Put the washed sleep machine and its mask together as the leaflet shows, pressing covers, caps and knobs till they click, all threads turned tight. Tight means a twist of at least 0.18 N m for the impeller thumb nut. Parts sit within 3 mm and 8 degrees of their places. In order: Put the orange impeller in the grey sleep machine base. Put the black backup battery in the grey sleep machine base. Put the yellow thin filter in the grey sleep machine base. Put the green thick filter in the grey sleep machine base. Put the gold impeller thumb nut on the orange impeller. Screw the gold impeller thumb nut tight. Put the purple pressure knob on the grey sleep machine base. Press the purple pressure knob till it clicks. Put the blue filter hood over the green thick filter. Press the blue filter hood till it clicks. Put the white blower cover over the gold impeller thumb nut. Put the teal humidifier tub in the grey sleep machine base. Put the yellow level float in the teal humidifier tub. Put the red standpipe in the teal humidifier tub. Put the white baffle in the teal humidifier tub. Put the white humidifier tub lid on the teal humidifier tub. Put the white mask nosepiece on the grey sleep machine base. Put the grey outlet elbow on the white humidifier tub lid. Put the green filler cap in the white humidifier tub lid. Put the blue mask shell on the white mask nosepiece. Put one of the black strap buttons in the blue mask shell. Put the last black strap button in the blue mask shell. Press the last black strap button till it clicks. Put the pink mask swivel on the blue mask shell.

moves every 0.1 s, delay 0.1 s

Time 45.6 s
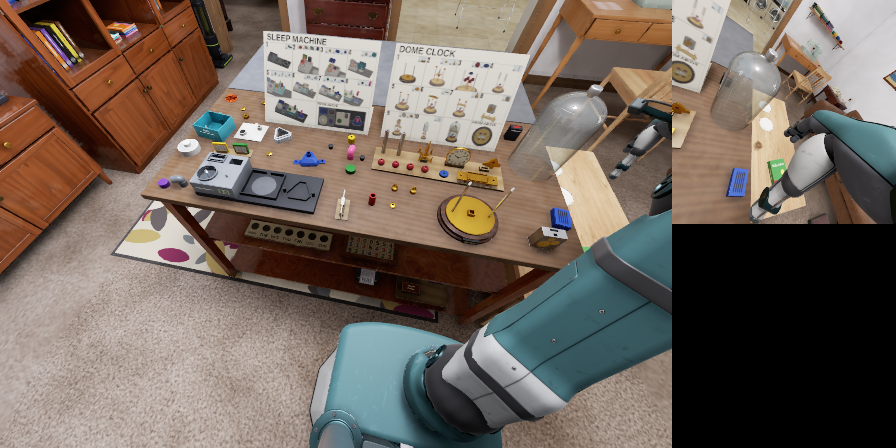C556 R664601363500600499574500567096t515488623i521606624m504606625e579539282 E513557

hold
E506500
E522501
E546502
E573502
E600503
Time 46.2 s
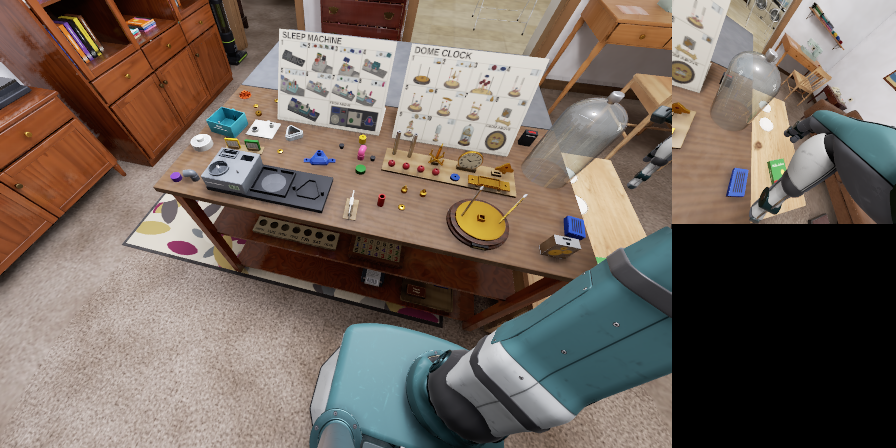C556 R673601350500600499579500562096t515488623i521606624m504606625e582539276 E517557

E624504
E644505
E660505
E670506
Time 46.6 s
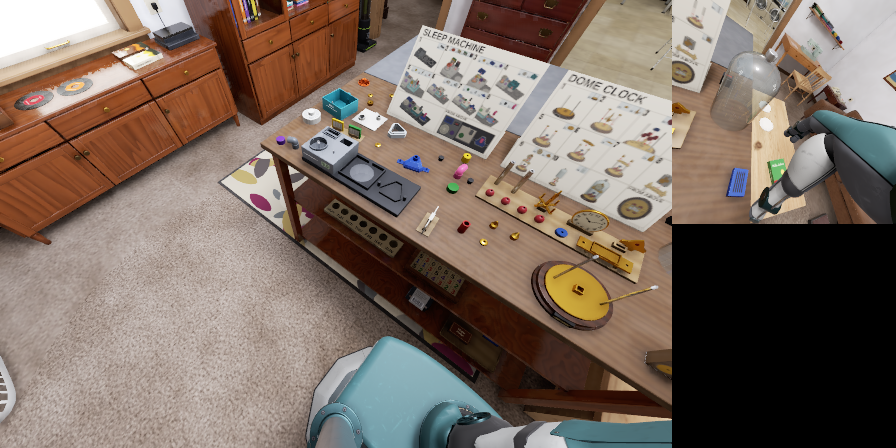C557 R706601257500600499598500518096t515488623i521606624m504606625e591539234 E545558

E674506
E672506
E665505
E653505
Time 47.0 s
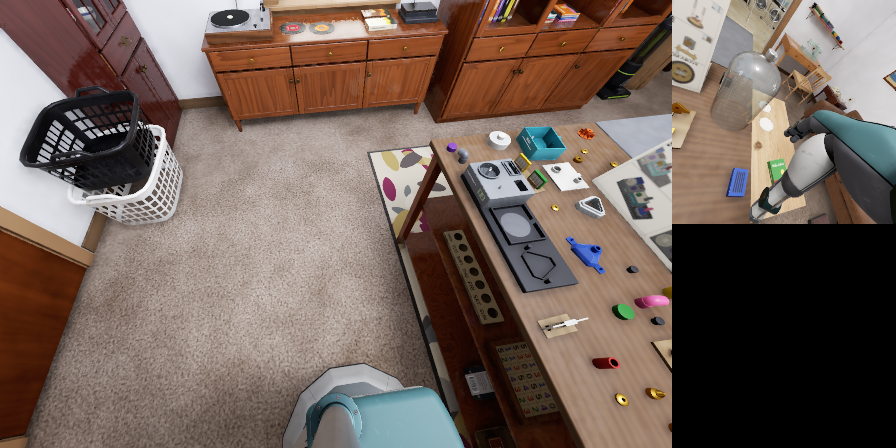C559 R665601113500600499584500446096t515488623i521606624m504606625e566539174 E588559

E636505
E615504
E589503
E560502
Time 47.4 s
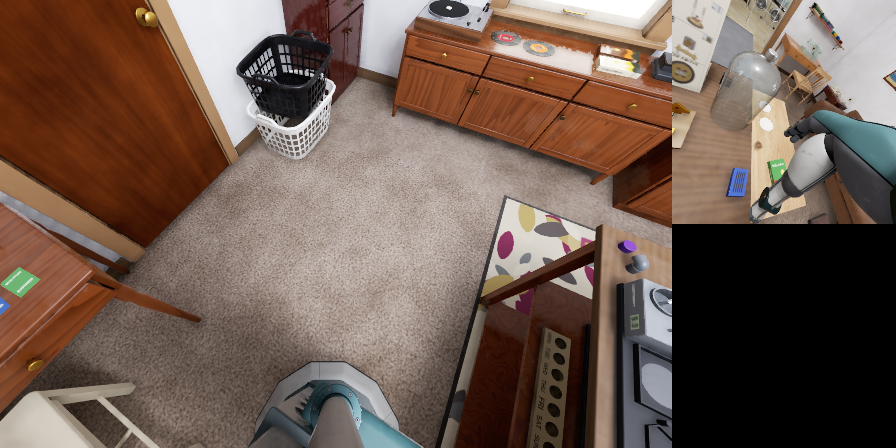C560 R563600041499600500537500407096t515488623i521606624m504606625e517538149 E623560

hold
hold
hold
hold
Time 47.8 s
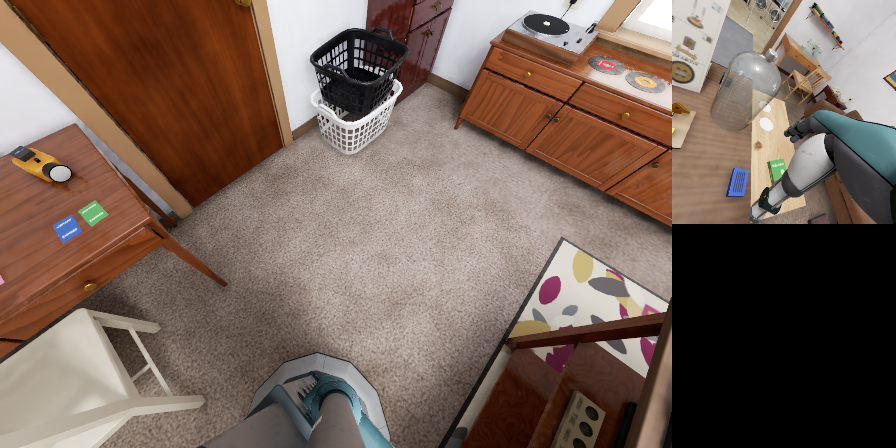C560 R522600033499600500518500402096t515488623i521606624m504606625e498538147 E635561

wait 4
Ri498500500m500487500
Ri496500500m500461491
Ri495500500m501444468
Rm502454454
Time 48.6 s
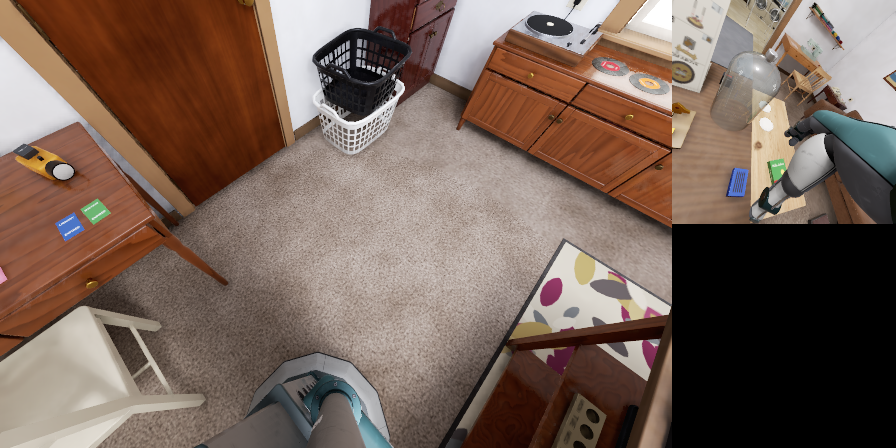C560 R521600033499600500517500402094t515488623i519605624m504589624e498538147 E635561

Ri498500500m502478460
Rm501494479
hold
hold
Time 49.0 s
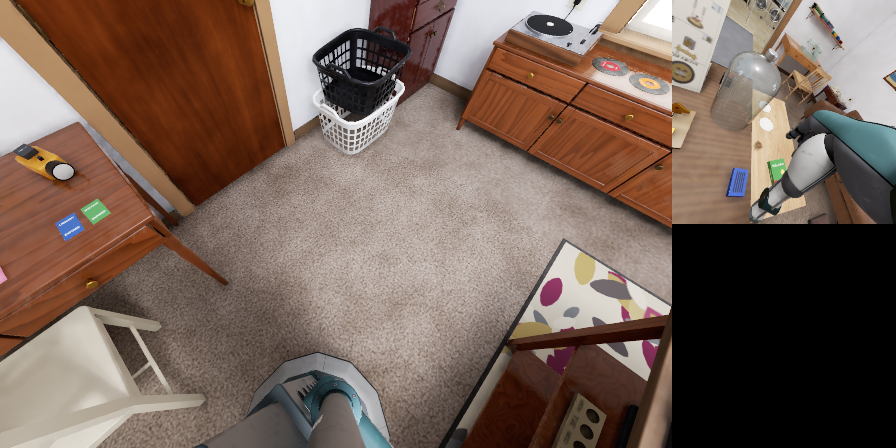C560 R521600033499600500517500402072t515488623i516605624m506544576e498538147 E635561

R499502507500501499500t500509501i500491501
R498504515500502498500t500511501i500489501
R497507527500504497500t500513501i500487500
R496510536500506495500t500511496i499487490
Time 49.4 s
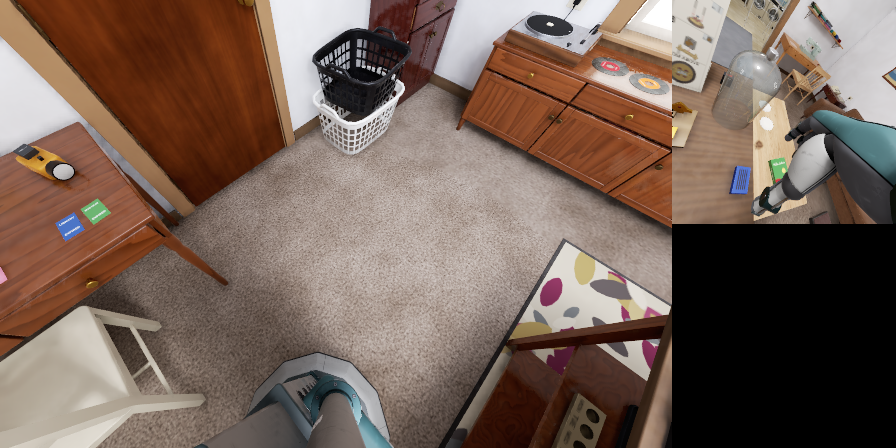C560 R520601036501600500516500401060t515495624i516597625m506543575e497537150 E635561

R494513545501508494500t500512490i500486484
R493515551501508494500t501513483i501489484
R493515553501508494500t500510486i501490492
R494515552501508493500t500511491i501490497
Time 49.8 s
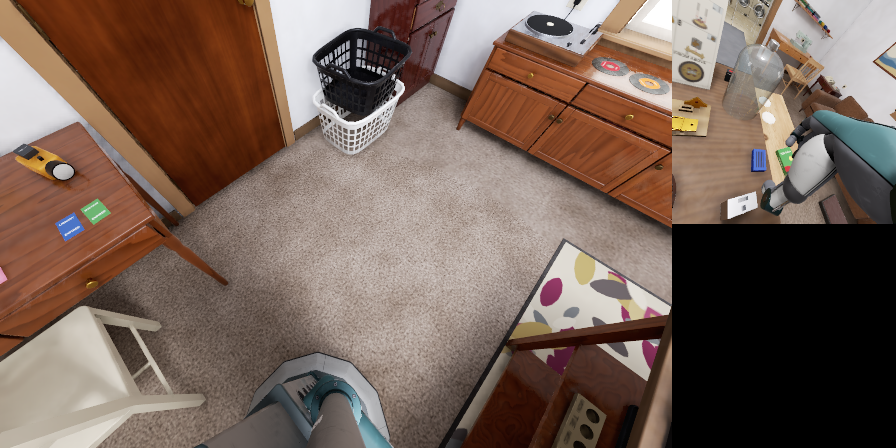C560 R518607054509600499505499400034t516512615i516579610m506543575e495531167 E635561

R494514547501508494500t500504498i500499499
R495512541501507495500t501510497i501492497m500500497
R496508530501505496500t500503499i500498500m500500499
R498505519501503498500t500502500
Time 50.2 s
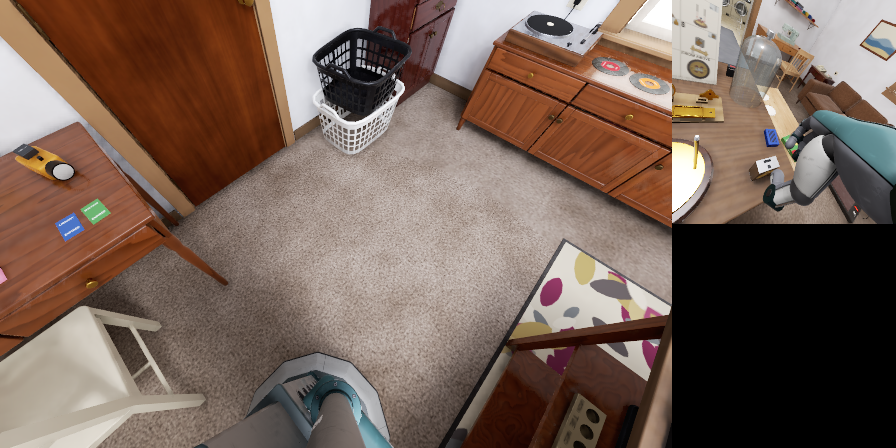C560 R516613075518598498493499400021t516521607i517572607m506543574e492529185 E635561

R499503508m500500502
Rt501503499i501495498m500501500
R500500500501500500500t501511496i502488495m500500497
Rt500502500i500498500m501500500
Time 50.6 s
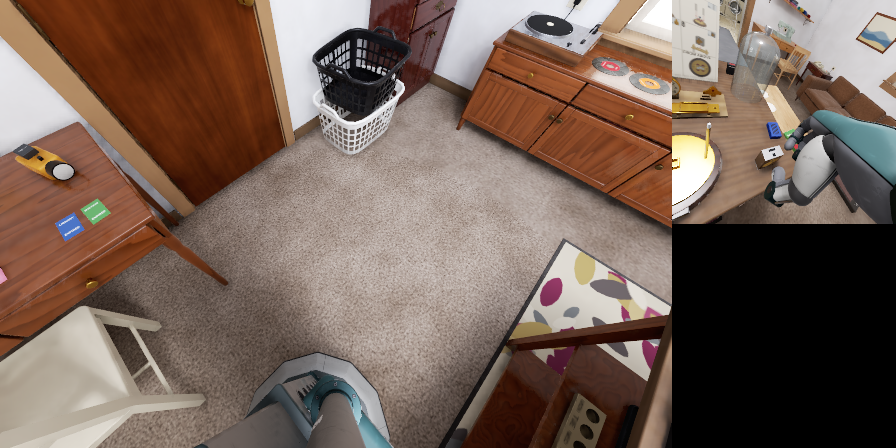C560 R516614080520598498491500400017t517524606i517568607m506543574e491529190 E635561

Rt500497501i499505502m500500502
Rm500500502 B500500503
Rt500497501 B500500509
B500500517
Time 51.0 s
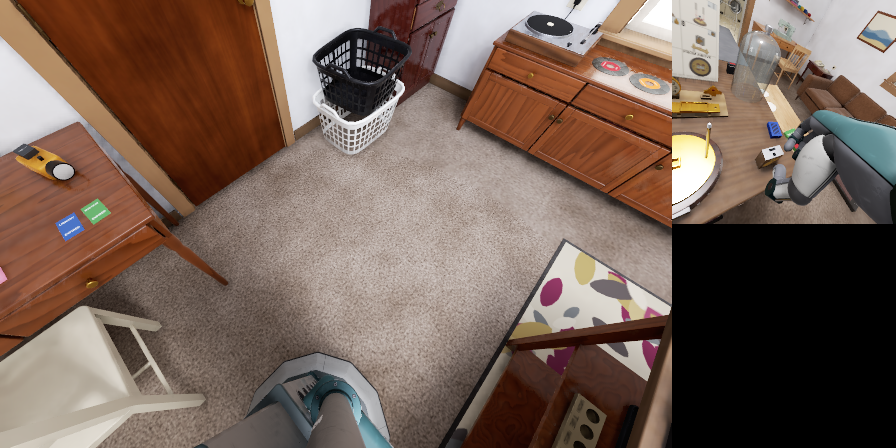C560 R516614080520598498491500400015t517526606i517568607m506544574e491529190 E635561

B500500524
B500500531
B500500537
B500500543
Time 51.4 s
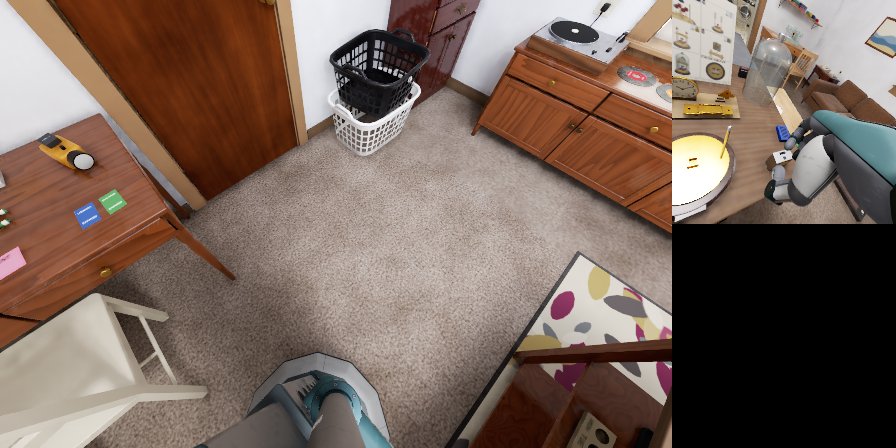C560 R516614080520598498491500400016t517525607i517569607m506543574e491529190 E635561

R501500500 B500500548
B500500554
B500500559
B500500564
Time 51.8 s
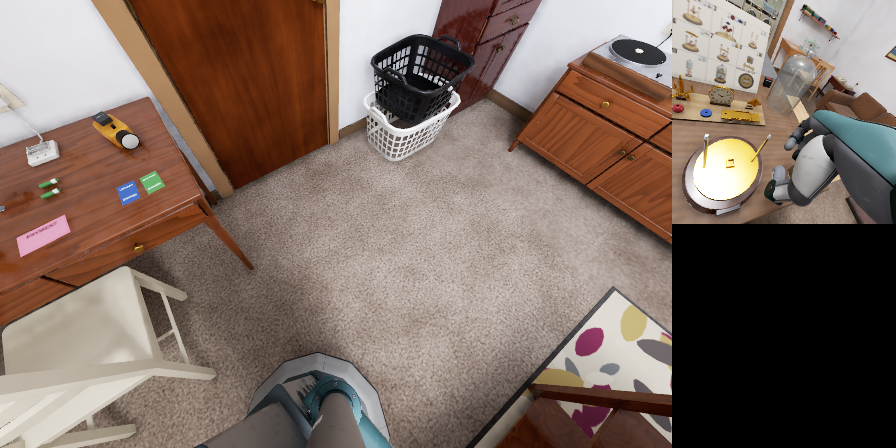C560 R516614080520598498491500400016t517525607i517569607m506543574e491529190 E635561

B500500568
B500500572
B500500576
B500500579
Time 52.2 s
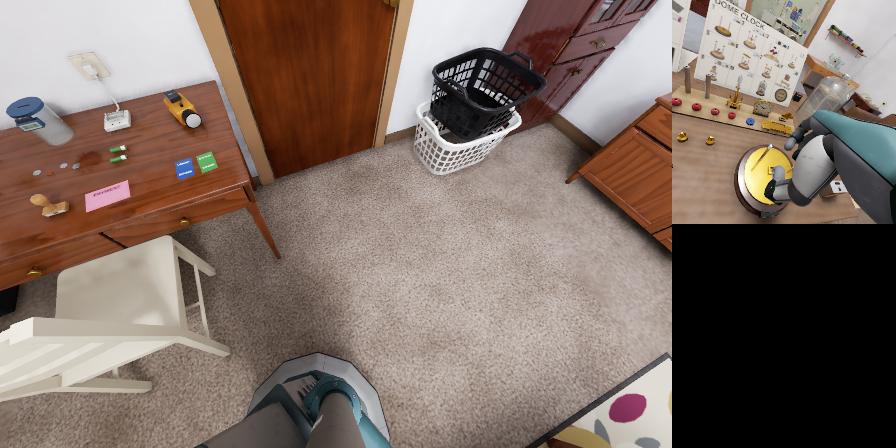C560 R516614080520598498491500400016t517525607i517569607m506543574e491529190 E635561

R501499501 B500500581
B500500583
B500500584
B500500585
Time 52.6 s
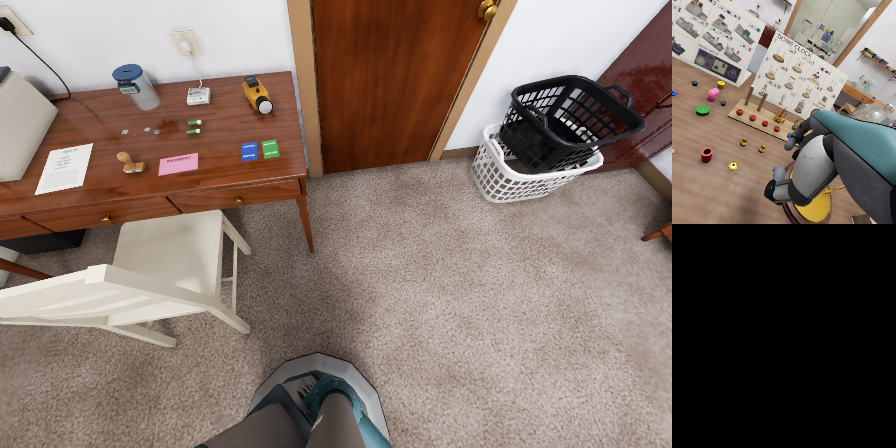C560 R516614080520598498491500400016t517525607i517569607m506543574e491529190 E635561

B500500585
B500500586
B500500585
B500500583
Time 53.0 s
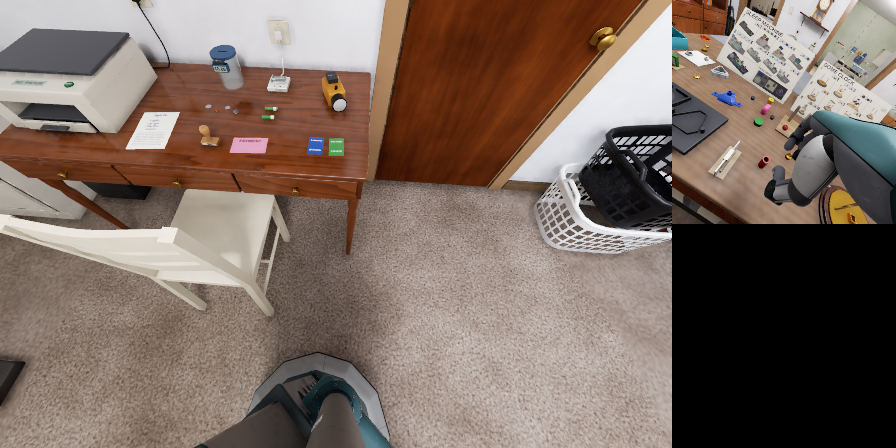C560 R516614080520598498491500400016t517525607i517569607m506543574e491529190 E635561

B500500580
B500500578
B500500575
R500500500 B500500571
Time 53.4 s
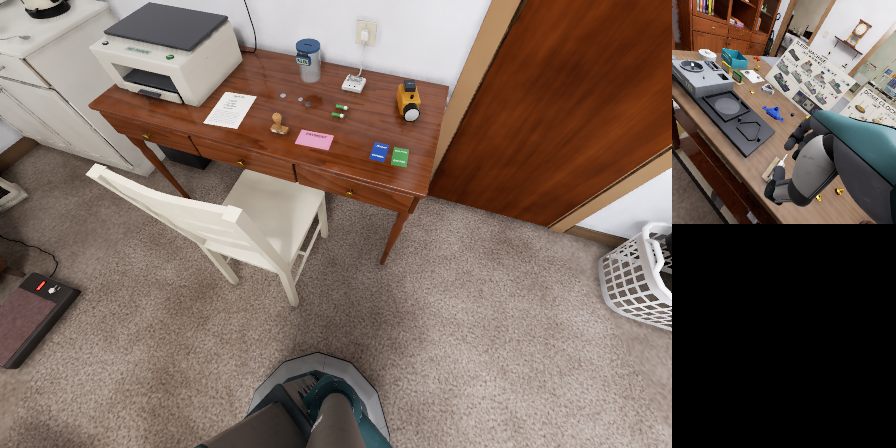C560 R516614080520598498491500400016t517525607i517569607m506543574e491529190 E635561

B500500567
B500500563
B500500558
B500500552
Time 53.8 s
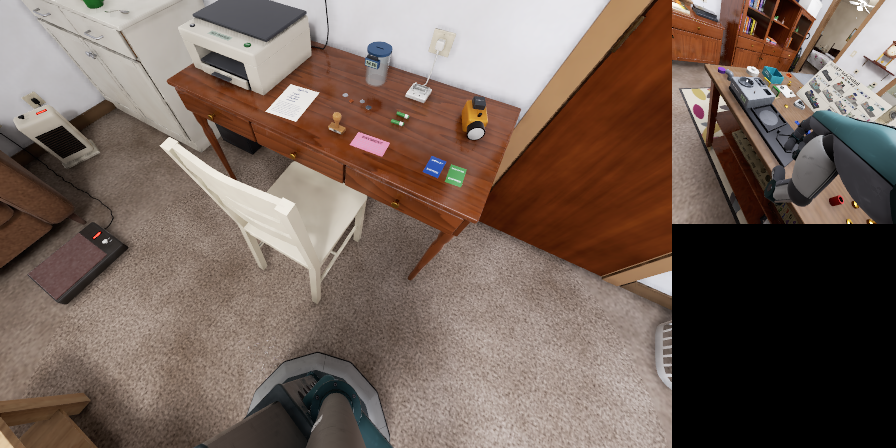C560 R516614080520598498491500400016t517525607i517569607m506543574e491529190 E635561

B500500546
R500500500 B500500541
B500500535
R499500499 B500500528
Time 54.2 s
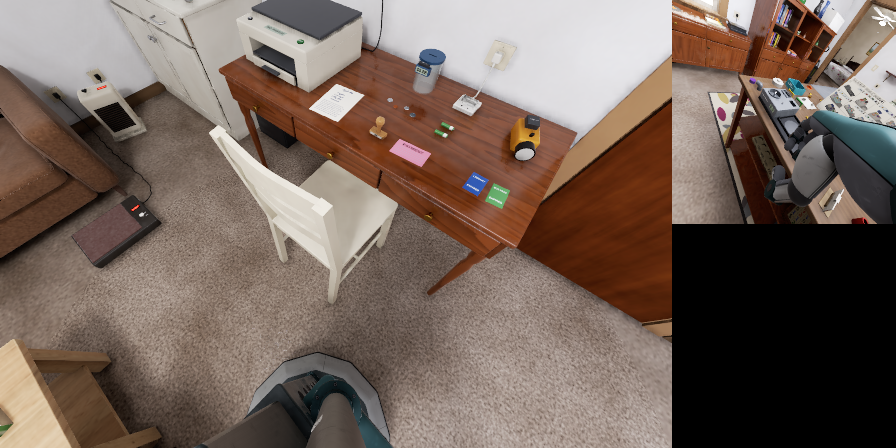C560 R516614080520598498491500400016t517525607i517569607m506543574e491529190 E635561

B500500521
B500500514
B500500508
B501500503
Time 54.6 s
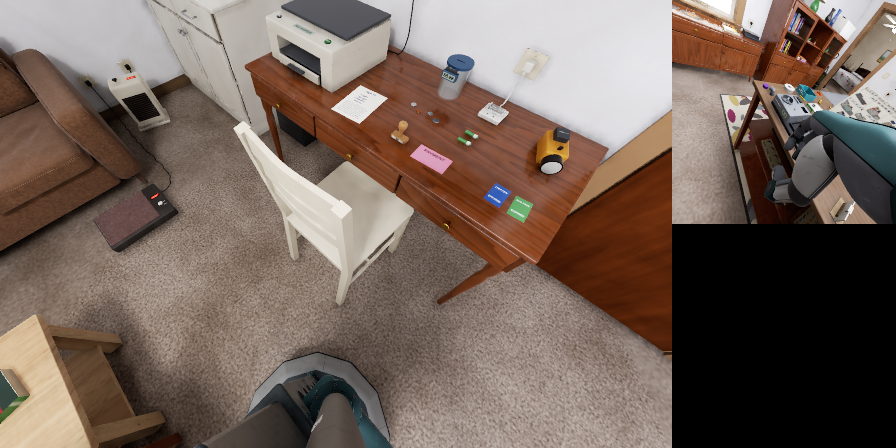C560 R516614080520598498491500400016t517525607i517569607m506543574e491529190 E635561

B504500500
B509500499
B514500499
B519500500
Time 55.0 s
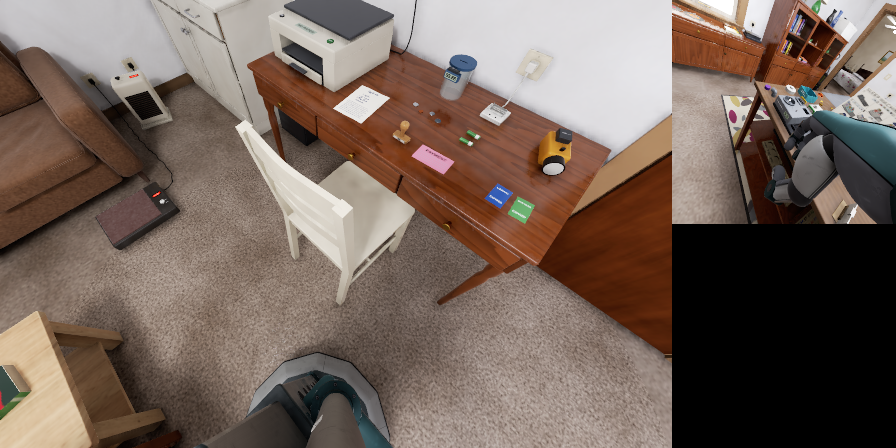C560 R516614080520598498491500400016t517525607i517569607m506543574e491529190 E635561

B524500500
B529500500
B533500500
B538500500
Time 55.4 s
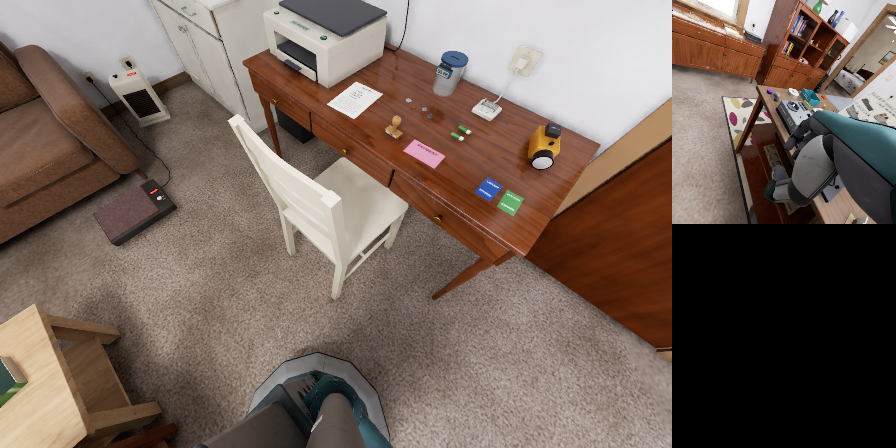C560 R516614080520598498491500400016t517525607i517569607m506543574e491529190 E635561

B542500500
B546500500
B549500501
B553500501
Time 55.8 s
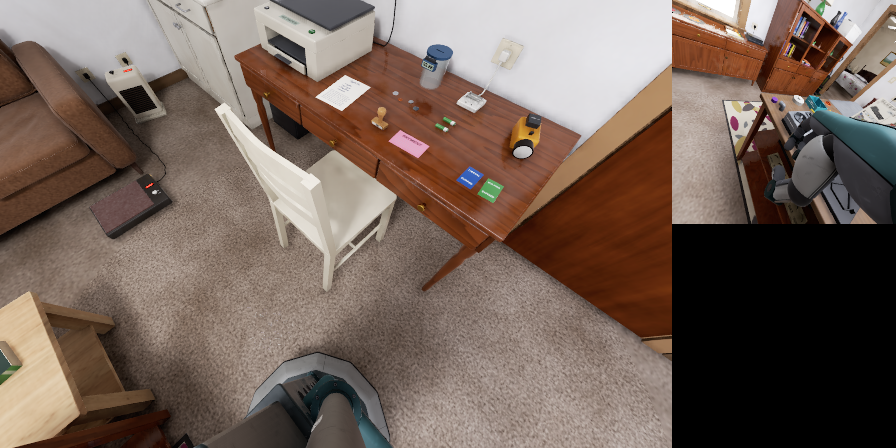C560 R516614080520598498491500400016t517525607i517569607m506543574e491529190 E635561

B557500501
B560500500
B562500500
B565500501
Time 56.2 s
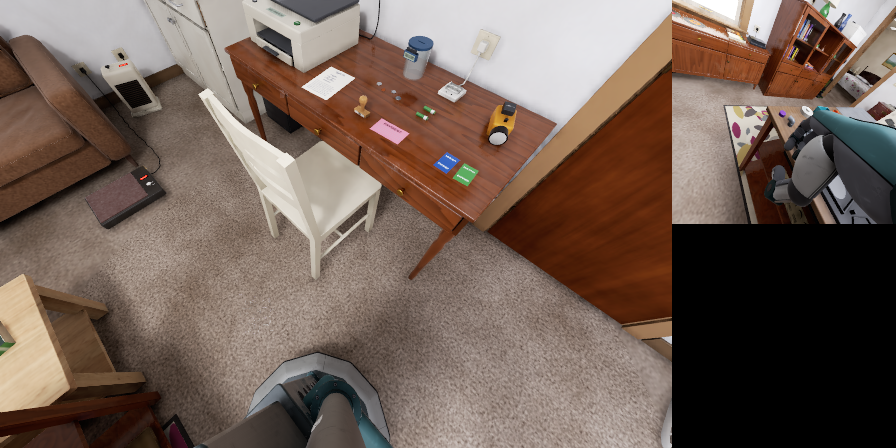C560 R516614080520598498491500400016t517525607i517569607m506543574e491529190 E635561

B568500501
B570500501
B572500500
B573500500
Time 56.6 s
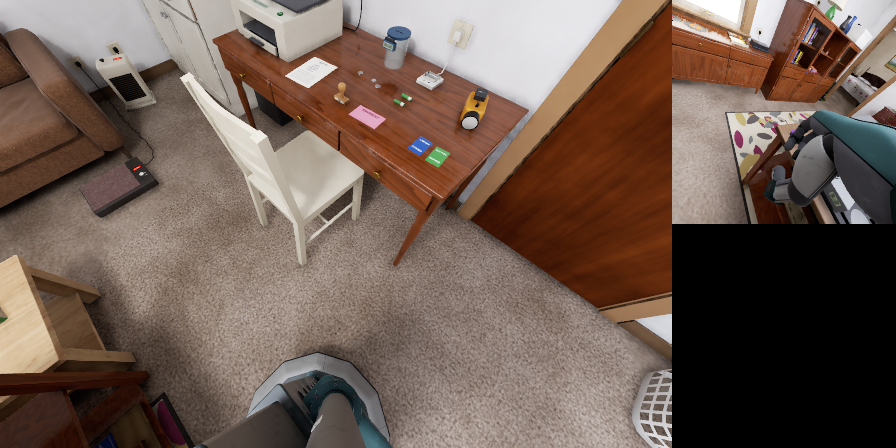C560 R516614080520598498491500400016t517525607i517569607m506543574e491529190 E635561

B574500501
B574500501
B575500501
B576500501
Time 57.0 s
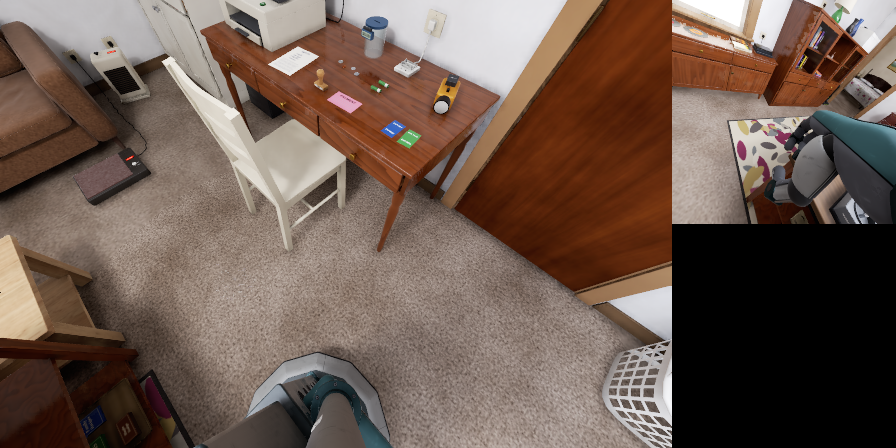C560 R516614080520598498491500400016t517525607i517569607m506543574e491529190 E635561

B576500501
B575500500
B574500500
B573500501
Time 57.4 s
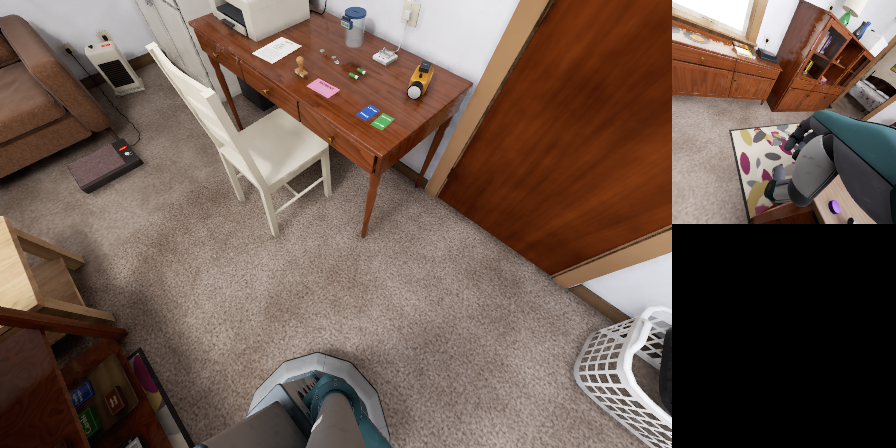C560 R516614080520598498491500400016t517525607i517569607m506543574e491529190 E635561

B571500501
B569500501
B568500500
B566500500
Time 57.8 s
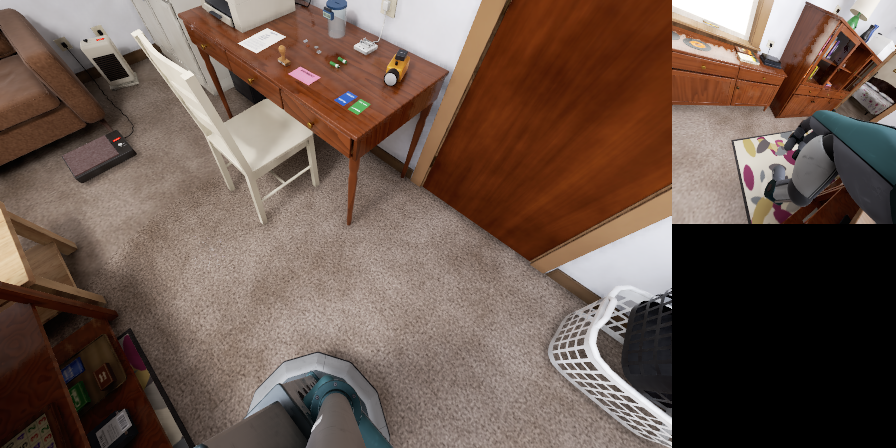C560 R516614080520598498491500400016t517525607i517569607m506543574e491529190 E635561

B563500500
B560500501
B557500501
B554500501
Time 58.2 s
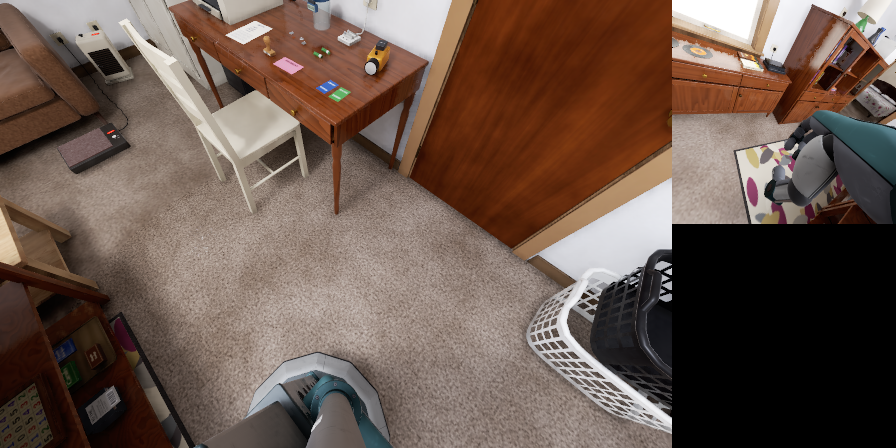C560 R516614080520598498491500400016t517525607i517569607m506543574e491529190 E635561

B550500500
B546500500
B542500500
B538500501
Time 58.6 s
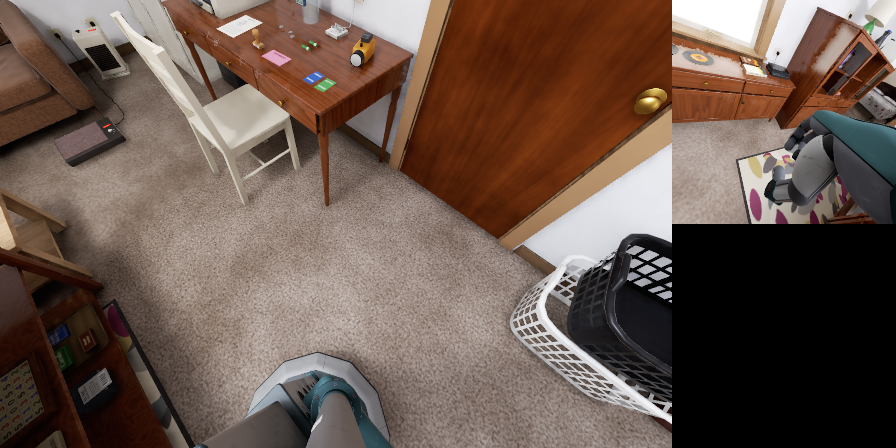C560 R516614080520598498491500400016t517525607i517569607m506543574e491529190 E635561

B533500500
B529500500
R499500501 B524500500
B520500500
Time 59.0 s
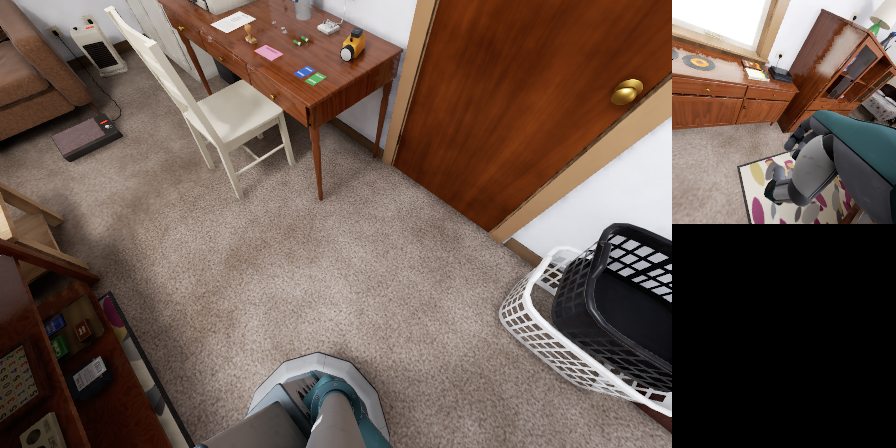C560 R516614080520598498491500400016t517525607i517569607m506543574e491529190 E635561

B515500500
B510500500
hold
B503500496
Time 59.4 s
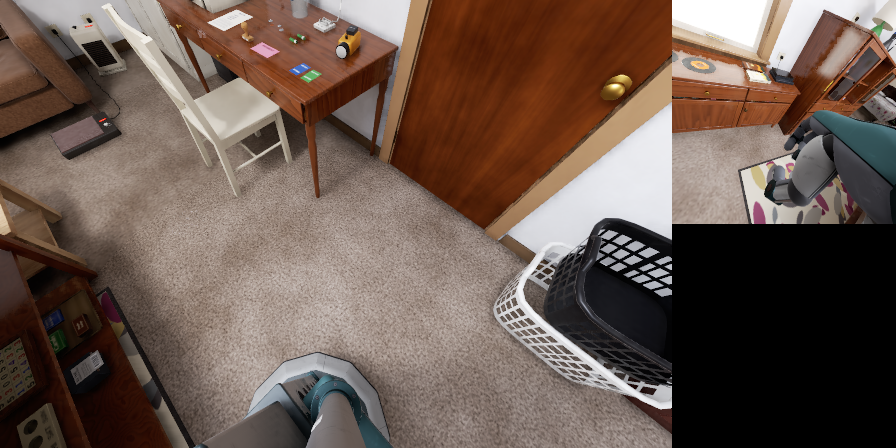C560 R515614080520598498491500400016t517525607i517569607m506543574e491529190 E635561

B506500486
B511500472
R500500499 B517499459
R499500499 B522499448
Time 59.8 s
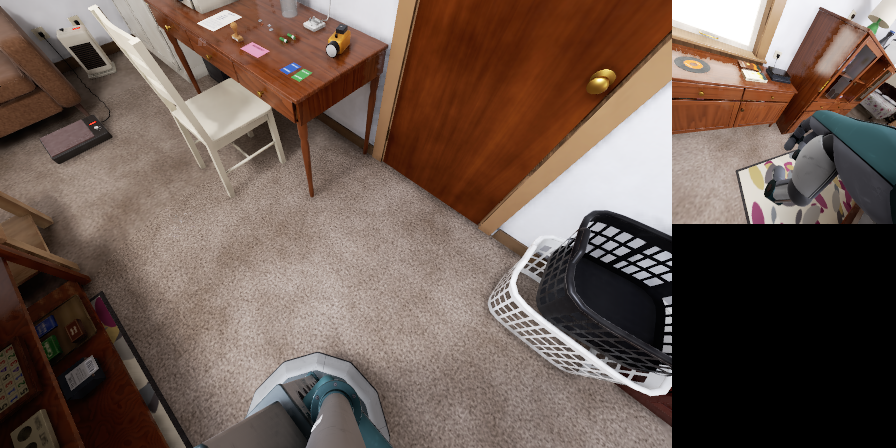C560 R515614080520598498490500400016t517525607i517569607m506543574e491529190 E635561

B526499439
B528498431
R499500500 B531498425
B532498425
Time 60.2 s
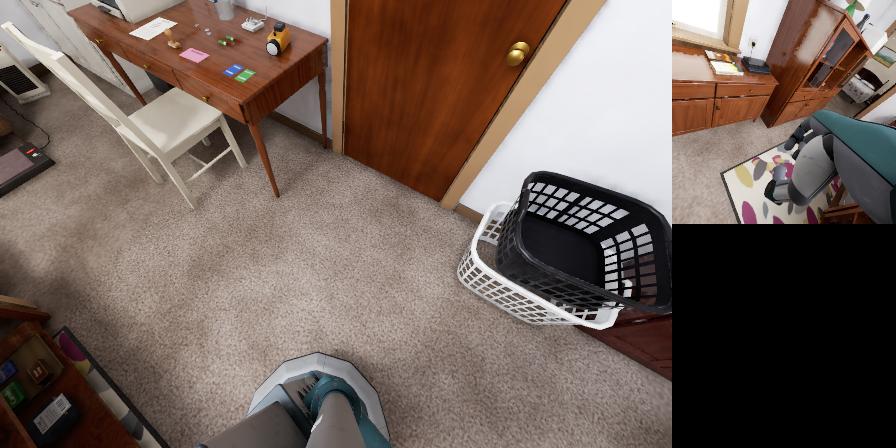C560 R515614080520598498490500400016t517525607i517569607m506543574e491529190 E635561

B531498427
B529498430
B527498436
B523499445
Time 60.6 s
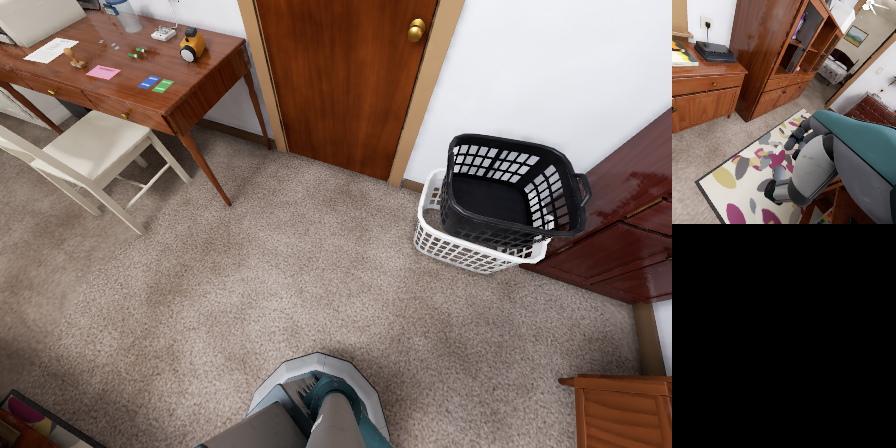C560 R515614080520598498490500400016t517525607i517569607m506543574e491529190 E635561

B519499456
B514499468
R500500500 B508500481
B503500492
